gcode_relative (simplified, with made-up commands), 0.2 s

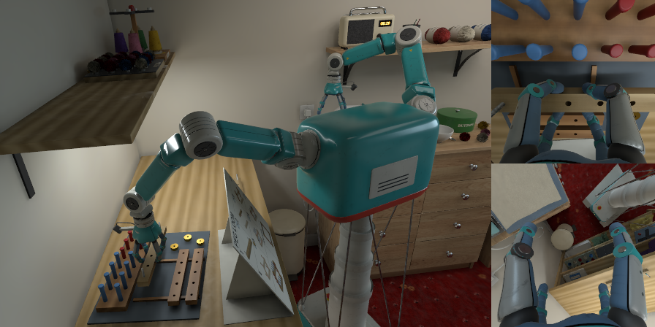R 429 -197 310, 0 0 -100, 0 100 0, 126, tips 0 -73 123, 72 0 123, 0 72 123, -72 0 123. L 124 729 74, 0 0 -100, 94 35 0, 42, tips 0 27 123, 27 0 122, 0 -28 122, -28 0 122. Base. Camera -775 790 792, 82 -37 -44, -43 -90 -5

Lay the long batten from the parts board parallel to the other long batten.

T2 G91 G1 X36.5 Y-28.6 Z0.8 A-0.1 B-0.1 C0.4 S27.1
